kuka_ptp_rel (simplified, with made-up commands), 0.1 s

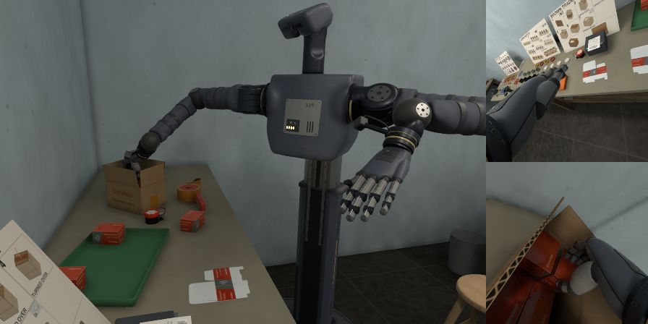R joints 91 105 -121 105 33 -76 103, 265 -693 911, -16 -17 -97, 9 -98 16, 45, tips 16 20 124, 21 80 125, 4 81 125, -13 82 122, -28 83 110. L joints 45 86 -44 134 64 -61 41, 440 302 1062, 5 -1 -100, -98 21 -5, 29, tips 56 -104 74, 27 -144 97, 5 -153 102, -17 -145 97, -40 -124 84. Torso joints 751. Base. Camera 1092 430 1320, -80 -54 -25, -56 83 1

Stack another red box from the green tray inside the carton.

R: PTP_REL {A1 -0.01, A2 -0.01, A3 0.00, A4 -0.05, A5 0.01, A6 0.04, A7 -0.01}
R: GRIP(26.8)
R: SET_thumb({thumb_x -0.1, thumb_y -1.6, thumb_z -0.4})
R: SET_middle({middle_x 0.0, middle_y -1.5, middle_z 0.3})
R: SET_ring({ring_x 0.0, ring_y -2.0, ring_z 0.0})
R: SET_little({little_x 0.1, little_y -1.4, little_z 0.1})
L: GRIP(29.9)
